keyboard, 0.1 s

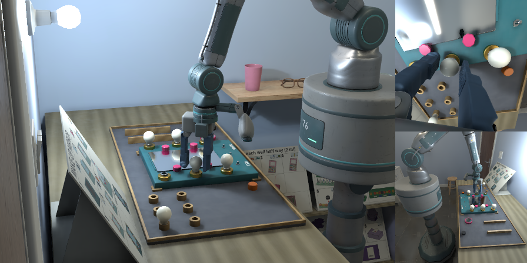R 24 598 1398, 0 100 0, 97 0 -24, 45. Base. Camera 663, 0 34 94, 100 -1 0

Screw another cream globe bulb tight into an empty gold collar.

> a3 w1 q2 x15
